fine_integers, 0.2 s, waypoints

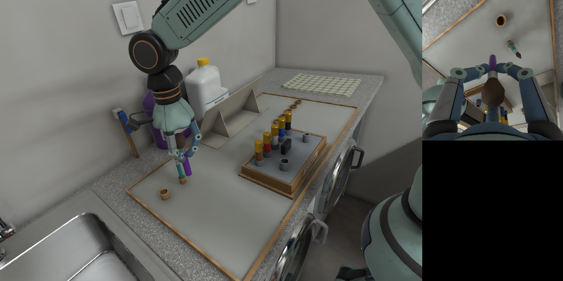R 479 210 153, 0 0 -100, 51 -86 0, 13, tips 0 -14 146, 13 7 146, -12 7 146. Base. Camera 96 469 475, 61 -58 -55, -75 -65 -15
47879,21044,15289,-30304,-8239,-10,1292,0,-1444,14570,1321,725,14622,-1205,687,14603,0,0,0

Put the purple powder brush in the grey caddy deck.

44004,17168,16089,-30329,-8247,107,0,0,-700,14206,257,155,14092,-214,164,14047,-1,3,0
